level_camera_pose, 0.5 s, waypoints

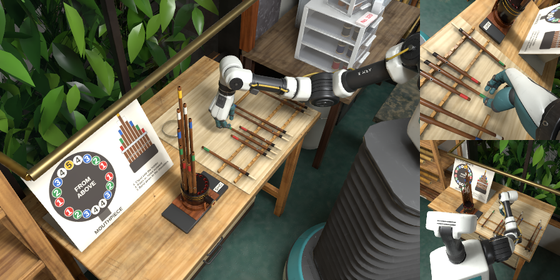R 70 1062 998, 25 92 30, -56 39 -73, 13, tips 14 33 125, 23 61 125, 6 61 125, -10 41 66, -22 39 59. Base. Camera 1136, 0 76 65, 100 0 0
R518766499525592530444539427013t500500500i500500500m500500500r500500500l500500500 B500500500

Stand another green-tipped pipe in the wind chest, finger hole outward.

R518777502524592531444540427013i500499500
